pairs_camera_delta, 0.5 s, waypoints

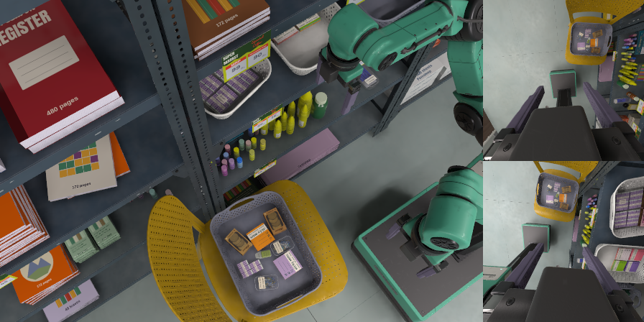R 198 -146 1061, 3 37 93, -54 -77 33, 80. L 321 180 948, 3 37 93, -55 -77 33, 80. Camera 2200, -3 -37 -93

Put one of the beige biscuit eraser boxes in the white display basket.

R: position x=+12 y=-61 z=+31 rotation rx=-2.8 ry=-2.8 rz=+20.9 | L: position x=+1 y=-1 z=+0 rotation rx=+0.0 ry=-0.1 rz=+0.1
